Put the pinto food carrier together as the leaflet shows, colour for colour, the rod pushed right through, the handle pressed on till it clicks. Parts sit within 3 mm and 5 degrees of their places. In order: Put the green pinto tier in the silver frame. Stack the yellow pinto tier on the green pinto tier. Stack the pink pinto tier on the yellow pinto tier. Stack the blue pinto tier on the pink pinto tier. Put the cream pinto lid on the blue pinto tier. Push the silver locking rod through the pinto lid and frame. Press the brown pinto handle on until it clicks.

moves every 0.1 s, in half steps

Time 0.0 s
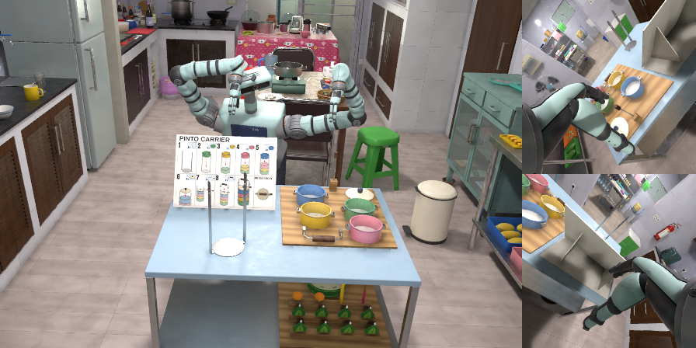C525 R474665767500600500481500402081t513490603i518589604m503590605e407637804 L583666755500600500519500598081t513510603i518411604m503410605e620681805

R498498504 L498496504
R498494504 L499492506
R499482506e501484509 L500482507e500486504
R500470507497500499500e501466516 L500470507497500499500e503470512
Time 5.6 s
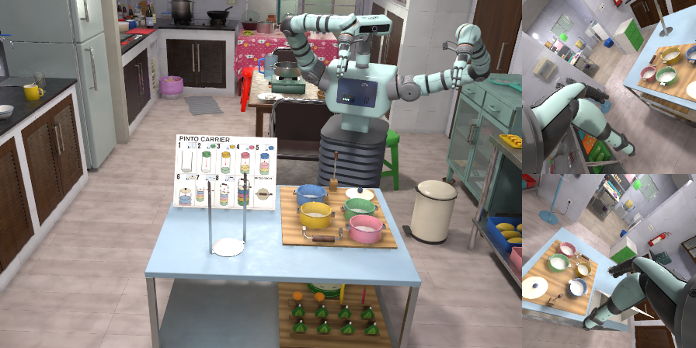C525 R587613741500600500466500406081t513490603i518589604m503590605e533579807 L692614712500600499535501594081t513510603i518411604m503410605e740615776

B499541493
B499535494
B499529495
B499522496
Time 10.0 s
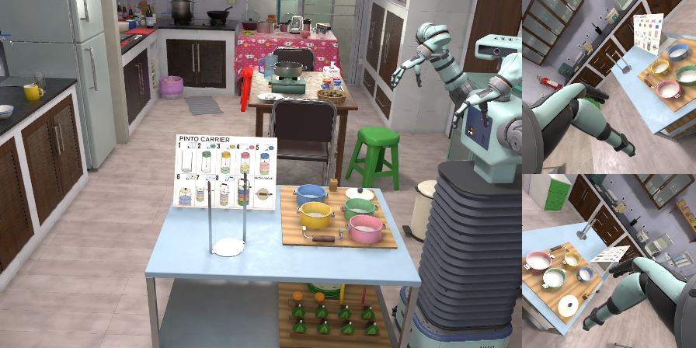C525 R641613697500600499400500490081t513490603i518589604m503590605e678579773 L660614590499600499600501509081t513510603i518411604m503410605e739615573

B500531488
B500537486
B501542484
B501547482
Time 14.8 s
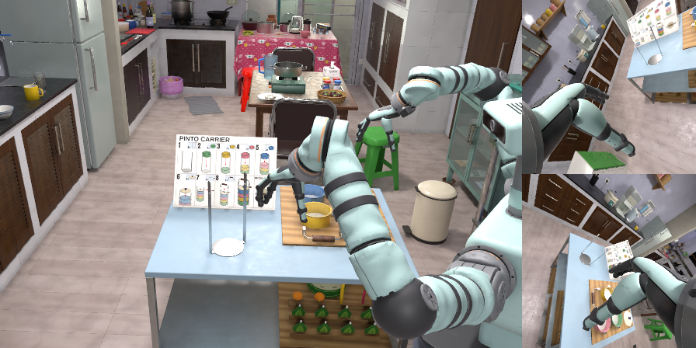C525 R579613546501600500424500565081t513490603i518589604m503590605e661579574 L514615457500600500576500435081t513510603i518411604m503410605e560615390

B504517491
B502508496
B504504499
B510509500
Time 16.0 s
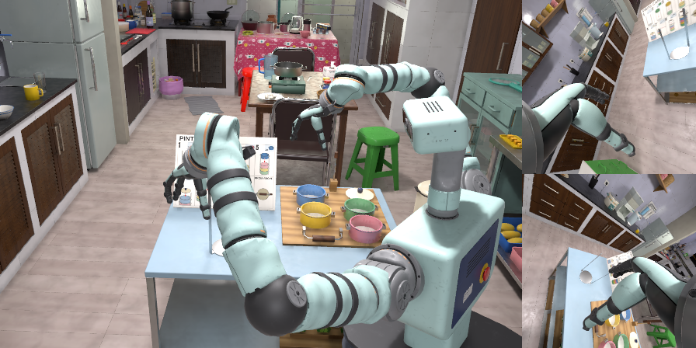C525 R532613545500600500425500566081t513490603i518589604m503590605e616579570 L466614457500600500575501434081t513510603i518411604m503410605e511615389

B545541499
B541537499
B535532500
B529526500
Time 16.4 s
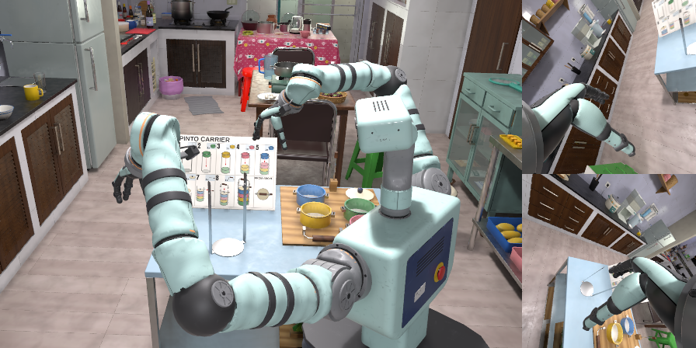C525 R508614544501600500425501566081t513490603i518589604m503590605e592579570 L442615457500600500575500434081t513510603i518411604m503410605e487615388

B521518500
B512510500
hold
hold
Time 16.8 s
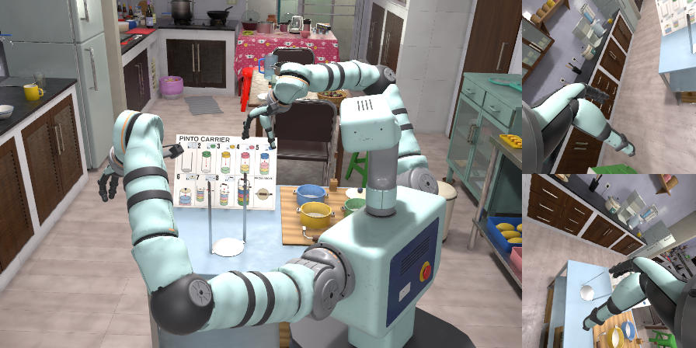C525 R503613544500600500425500566081t513490603i518589604m503590605e585578570 L437614457499600500575501434081t513510603i518411604m503410605e479615388

hold
hold
hold
hold
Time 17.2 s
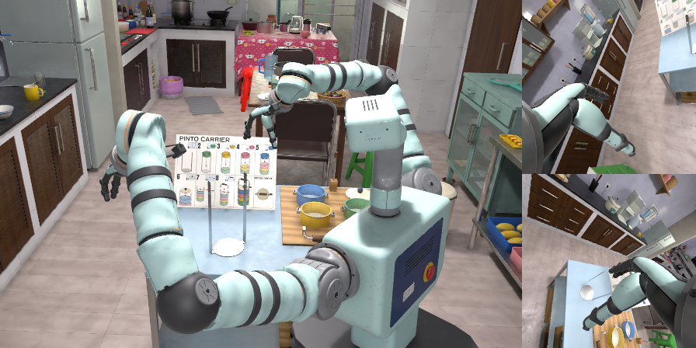C525 R503613544500600500425500566081t513490603i518589604m503590605e584579570 L437614457500600500575500434081t513510603i518411604m503410605e479615388

hold
hold
hold
hold
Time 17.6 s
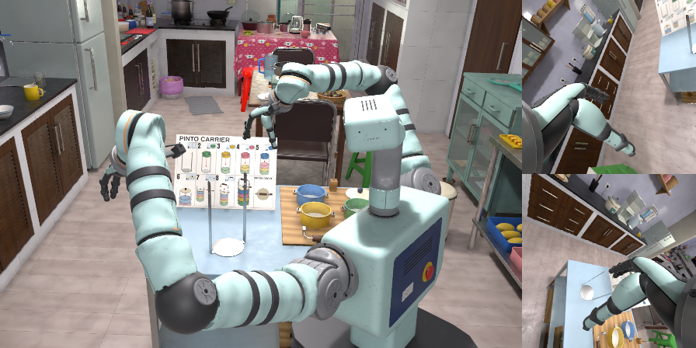C525 R503613544500600500425500566081t513490603i518589604m503590605e584579570 L438614457499600500575501434081t513510603i518411604m503410605e479615388

hold
hold
Ri501500500m501500500
Ri502500500
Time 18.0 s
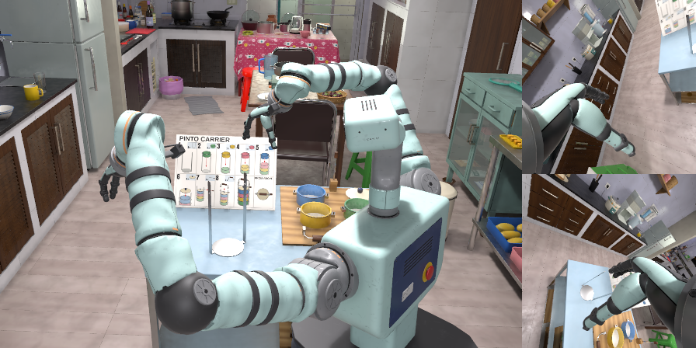C525 R503613544500600500425500566081t513490603i518589604m504590605e584579570 L437614457500600500575500434081t513510603i518411604m503410605e479615388

Rm502500500
hold
hold
hold
hold
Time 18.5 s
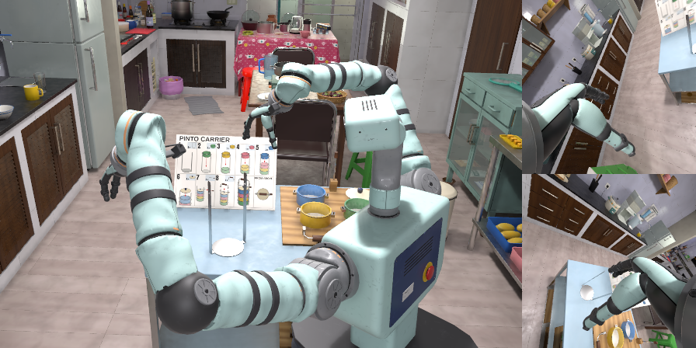C525 R503613544500600500425500566081t513490603i520589604m505590605e584579570 L437614457499600500575501434081t513510603i518411604m503410605e479615388

R503498501
R503500501497502499500
R503506501490504499500
R503514501483506499500
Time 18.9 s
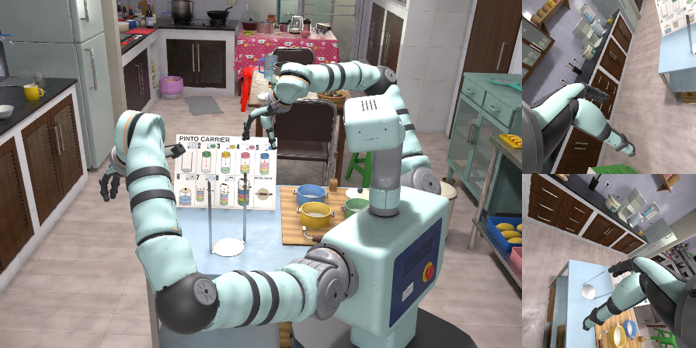C525 R503614544501600496426503567081t513490603i520589604m505590605e583579570 L437614457500600500575501434081t513510603i518411604m503410605e479615388

R501520502475510497500
R499524503465516497500
R498530504456520495500
R498532504450524492500
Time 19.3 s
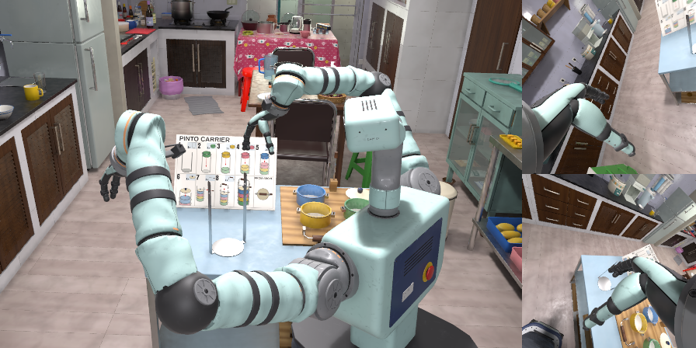C525 R502620544501596471434522572081t513490603i520589604m506590605e582585577 L437614457499600500575501434081t513510603i518411604m503410605e479615388

R499534506443528489500
R501534509436534486500
R501532513433540484500
R502532518427544478500
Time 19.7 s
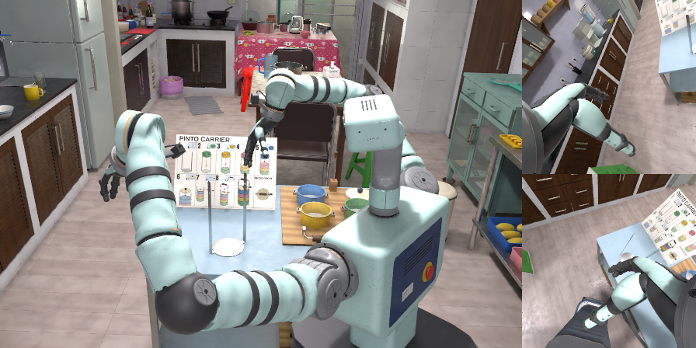C525 R501627544497572431457561566081t513490603i520589604m506590605e581598587 L437614457500600500575501434081t513510603i518411604m503410605e479615388

R502530525422548474500
R499526536416554469500e515594550
R501524549412556464500e523602547
R504526564409558459500e533604540
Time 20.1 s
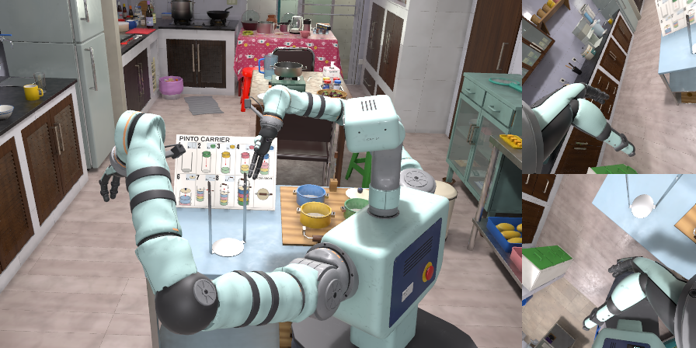C525 R500632551473522406495597524081t513490603i520589604m506590605e585618597 L437614457500600500575501434081t513510603i518411604m503410605e479615388

R511528579405560452500e546604535
R517532596401560447500e558604527
R524538611398558445500e566600517
R534548626395556444500e572600508
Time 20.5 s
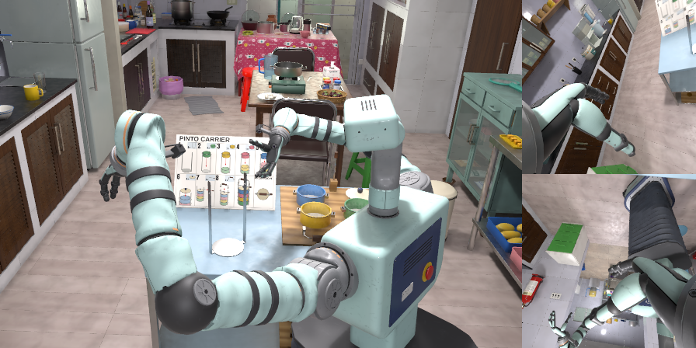C525 R501638572432476431526580446081t513490603i520589604m506590605e597640603 L437614457500600500575501434081t513510603i518411604m503410605e479615388

R548556640392552444500e580592498
R562560648388550448500e586584490
R568548656385554465500e588578481
R575536671383562481500e587574472
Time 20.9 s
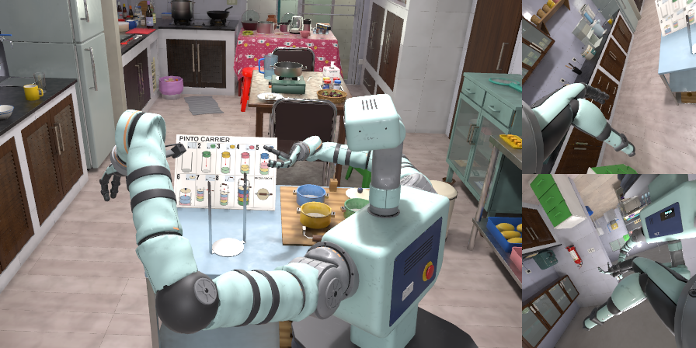C525 R512650607404473490510502401081t513490603i520589604m506590605e617658601 L437614458499600500575501434081t513510603i518411604m503410605e479615388

R596540686379566490500e589568464
R627556689379564497500e592556457
R659574683378564503500e593544452
R685584669381562510500e593534445
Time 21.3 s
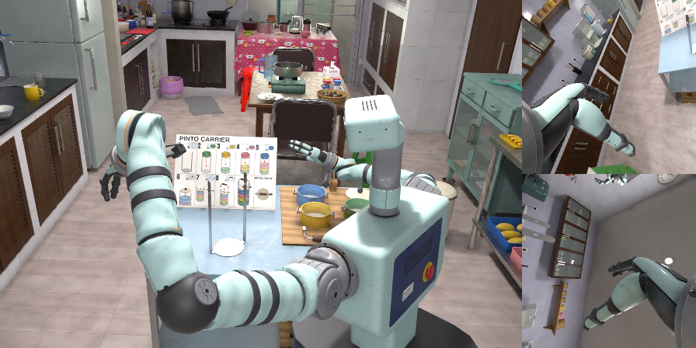C525 R540663650414499551468423444081t513490603i520589604m506590605e637669593 L438614458500600500575501434081t513510603i518411604m503410605e479615388

R686580644393564515500e578530445
R640562610415562512500e549536454
R589546571434552505500e524542463
R561546539440538499500e513548465
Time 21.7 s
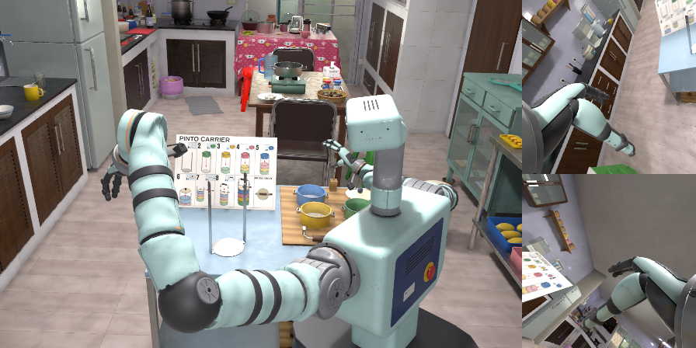C525 R572679676440536571467408520081t513490603i520589604m506590605e649674583 L438614457499600500575501434081t513510603i518411604m503410605e479615388

R553550516442524495500e510546465
R559550503448514486500e511536469
R573548498458506475500e513524475
R579544494466500470500e511514481
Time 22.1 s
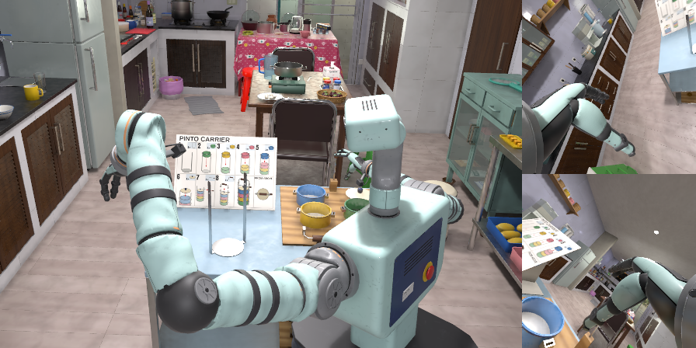C525 R586692677454568557463427557081t513490603i520589604m506590605e653680577 L437614458499600500575500434081t513510603i518411604m503410605e479615389

R575538487470494469500e512506485
R570530479474488471500e514500489
R561522470478482476500e514498489
R554514465480480480500e514496489
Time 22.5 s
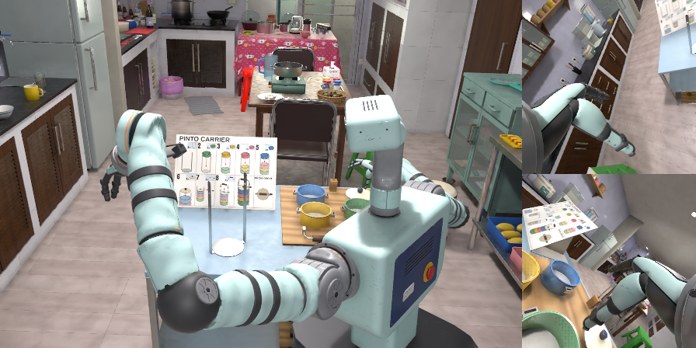C525 R602700672465586538445448565081t513490603i520589604m506590605e656681573 L438614458499600500575500434081t513510603i518411604m503410605e479615389

R548508464485480484500e513494491
R544504465489480486500e512496492
R537498469491480489500e508494495
R531498470495482492500e508496495
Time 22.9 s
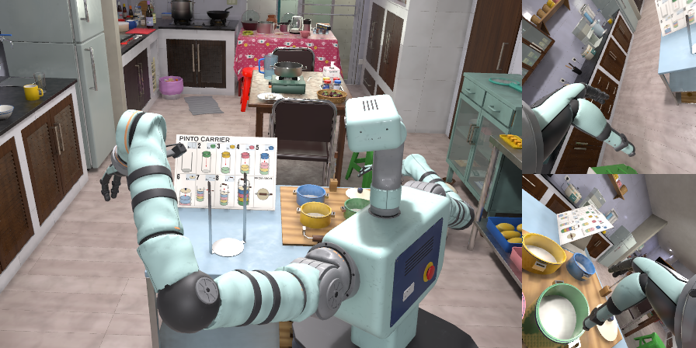C525 R611702664470592525431460560081t513490603i520589604m506590605e658681571 L438614458499600500575501434081t513510603i518411604m503410605e479615389

R524496475496486493500e508496495
R519496481497488495500e505498497
R515494486498490497500e502498499
R508496490
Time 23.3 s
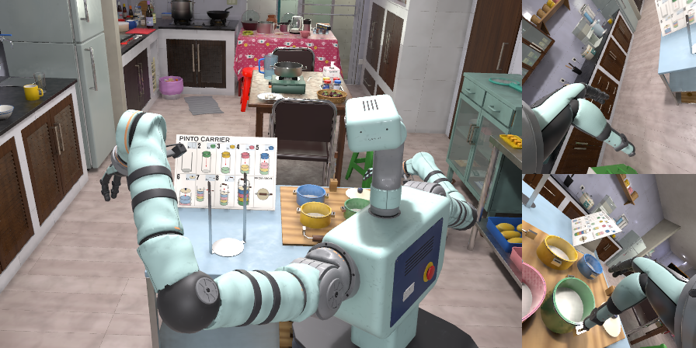C525 R616702660471593521424464554081t513490603i520589604m506590605e660680570 L438614458499600500575501434081t513510603i518411604m503410605e479615389

R504496495499498498500
hold
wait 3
R501496497
R501494497
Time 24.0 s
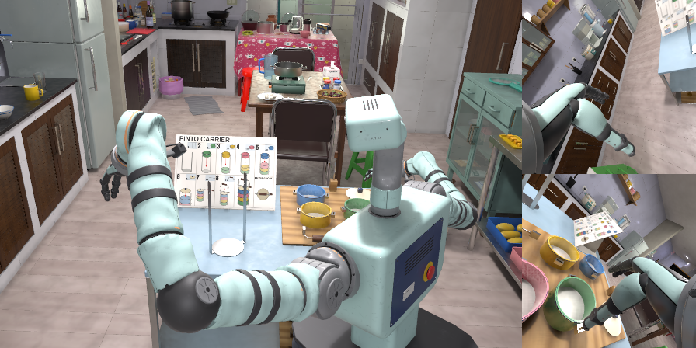C525 R616702659471594520423465553081t513490603i520589604m506590605e660680570 L438614458499600500575501434081t513510603i518411604m503410605e479615388

R501494497
R501494497
hold
hold
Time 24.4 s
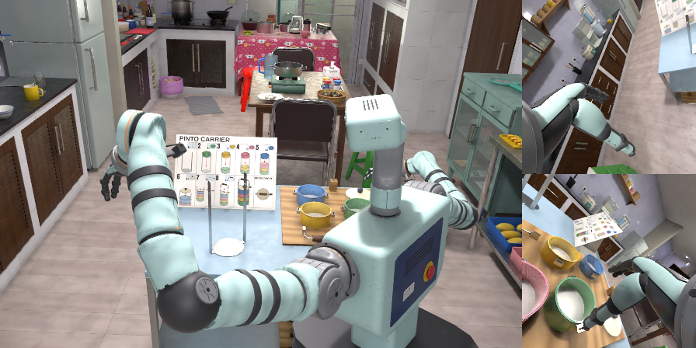C525 R616701659471594520423465553081t513490603i520589604m506590605e660680570 L438614458499600500575501434081t513510603i518411604m503410605e479615388

R500508496500506500500t500503501i500493501m500496500
R497518492500512500500t500509501i500488501m500491500
R495522492500514500500t500511501i500486501m500488500
R496522493500512500500t500512500i500488500m500488500
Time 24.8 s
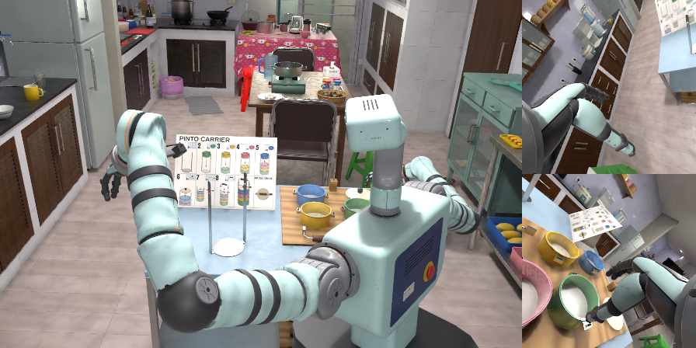C525 R616705658473594522427465559070t513497605i520578605m506582605e661682567 L438614458499600500575501434081t513510603i518411604m503410605e479615388

R497526492501514502500t500511500i500489500m500488500
R495530492501514502500t500512500i500489500m500488500
R495538492500512500500t500513500i500489500m500488500
R497546495500510500500t500512500i500495500m500488500
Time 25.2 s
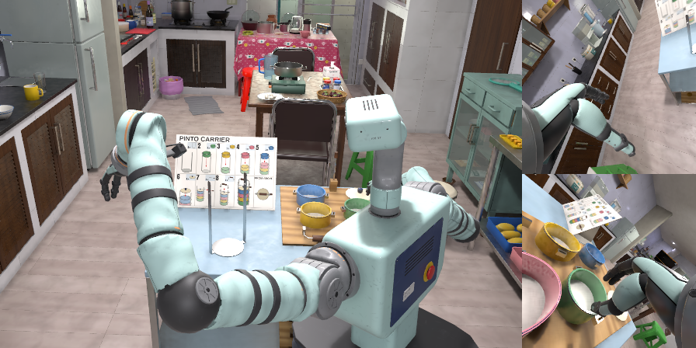C525 R615714657475594525434465566039t513513605i520563606m505565605e660687563 L438614457499600500575501434081t513510603i518411604m503410605e479615388

R498554497500506500500t500509500i500495500m500495500
R500554496t500503500i500497500m500495500
R501534497i500499500m500499500
Rt500507499i500495499m500494499
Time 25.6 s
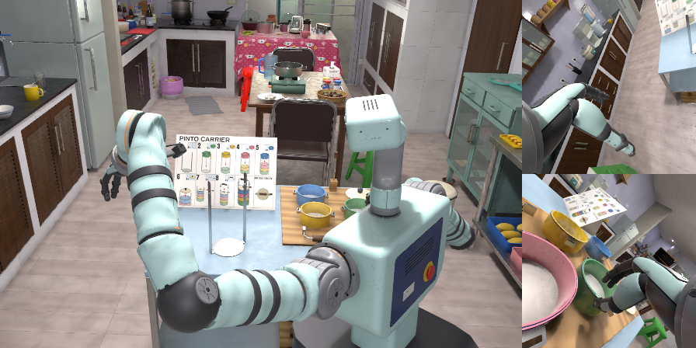C525 R614723657475594525435465567029t513518605i520560606m505560605e657692561 L438614458499600500575501434081t513510603i518411604m503410605e479615388

Rt500502500i500499500m500499500
Rt500507499i500496499m500496499
R502500499t500498500i500501500m500502500
R502518499500502500500
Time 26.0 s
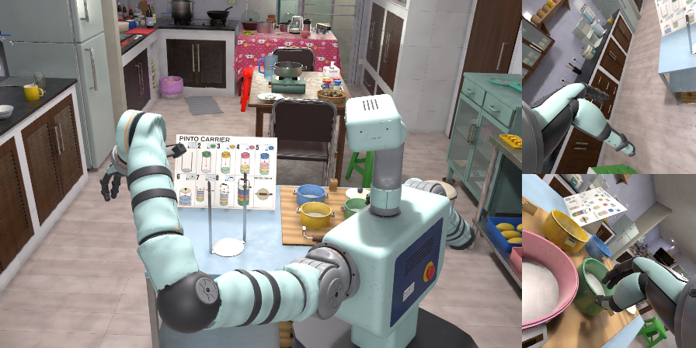C525 R614724657476594525435465567021t513523604i520557605m505557605e657692561 L438614457499600500575501434081t513510603i518411604m503410605e479615388

R502538499
R500546500
R500542500
R501524497
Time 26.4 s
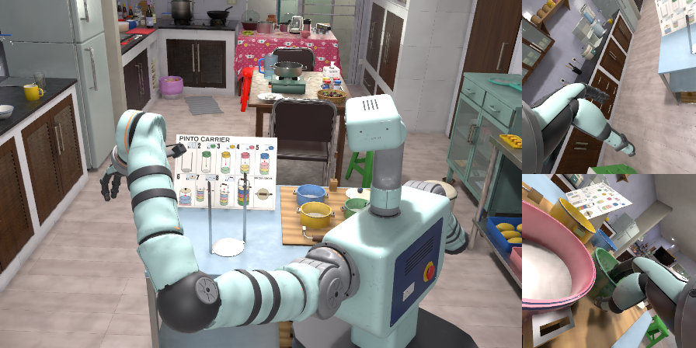C525 R614734657476594525436465568026t513520604i520558605m506559605e653696561 L438614458499600500575501434081t513510603i518411604m503410605e479615388

hold
R501498497
R502498499t500502500i500498500m500498500
Rt500505500i500496500m500496500
Ri500496500m500496500
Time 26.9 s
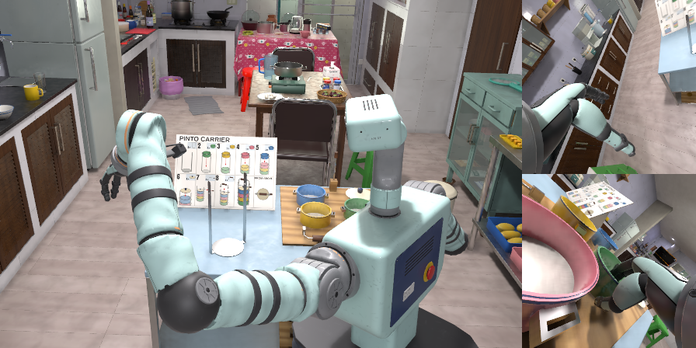C525 R614735657476594525436465568025t513520604i520557605m505558605e652697560 L438614457499600500575501434081t513510603i518411604m503410605e479615388

Rt500504500i500496500m500495500
Rt500504500i500496500m500495500
Ri500496500m500495500
Rt500504500i500496500m500495500
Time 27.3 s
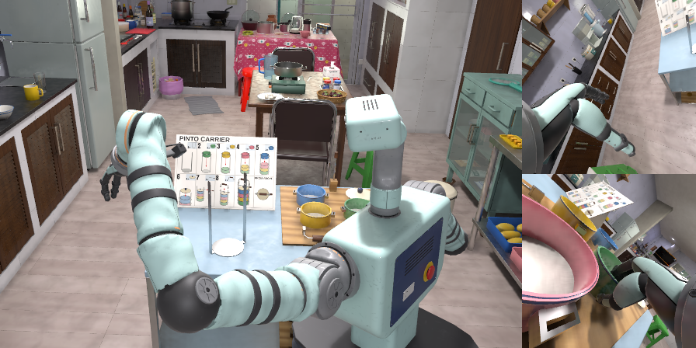C525 R614735657476594525436465568013t513526604i520552605m505552605e652697560 L438614458499600500575501434081t513510603i518411604m503410605e479615388

Rt500504500i500495500m500495500
Rt500504500i500495500m500495500
Rt500504500i500495500m500495500
Rt500499500i500495500m500495500
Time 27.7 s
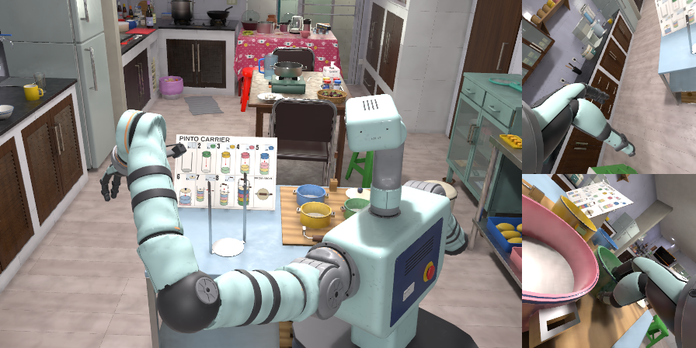C525 R614735657476594525436465568004t513530605i520546605m506546605e652697560 L438614458499600500575501434081t513510603i518411604m503410605e479615388

Rt500501500i500498500m500499500
Rt501515494i498494497m499494496
Rt503529486i497488493m499489492
R502494499t505536479i496484491m498484490
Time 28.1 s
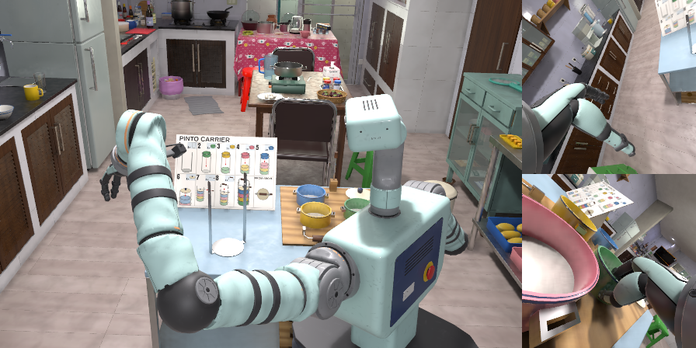C525 R614735657476594525436465568000t513533603i520544605m507544604e652697560 L438614458499600500575501434081t513510603i518411604m503410605e479615388

R502480499t505533480
R501462497m496484490
R501444497m497483489
R500428500t505531481i496483491
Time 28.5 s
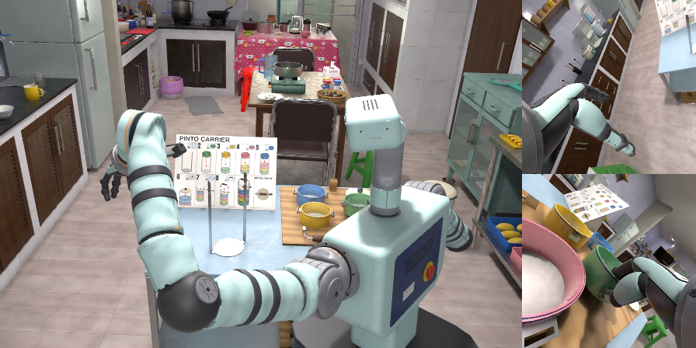C525 R614726657476594525436466568000t513534603i520544605m506545605e656694561 L438614458499600500575501434081t513510603i518411604m503410605e479615388

R502422499
R501426497
R501454497
hold
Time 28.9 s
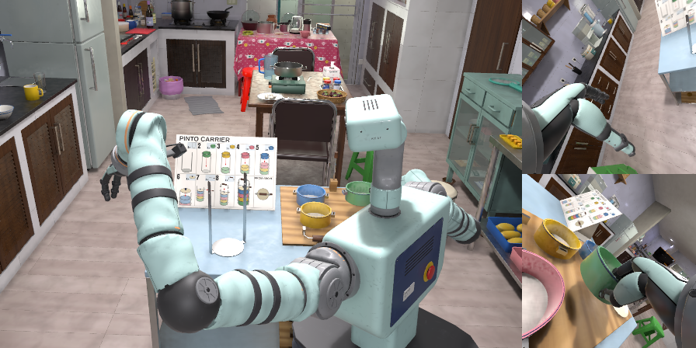C525 R614714657476594525436465568000t513534603i518545605m506545605e661687562 L438614458499600500575501434081t513510603i518411604m503410605e479615388

hold
hold
hold
R484482489501498502500e498504497
R463468479501496502500t505531482m498482488
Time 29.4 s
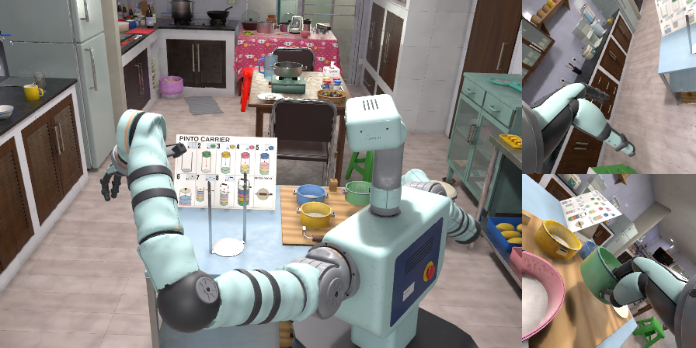C525 R613714656476594525435465568000t513534603i518545605m506545605e660688562 L438614458499600500575501434081t513510603i518411604m503410605e479615388

R442454469501494502500
R426444462501492502500
R419438459501492502500
R418438458501492502500
